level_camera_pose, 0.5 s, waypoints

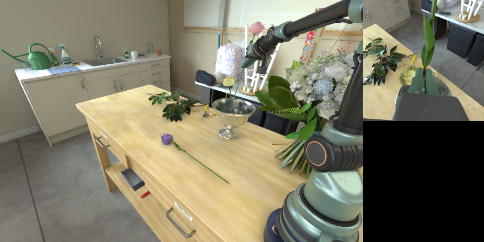R 277 166 787, -6 56 83, 98 17 -5, 4. Camera 532, 0 49 87, 100 0 0
R569542447494556583598517495004

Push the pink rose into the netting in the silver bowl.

R567557446492556582598517497005
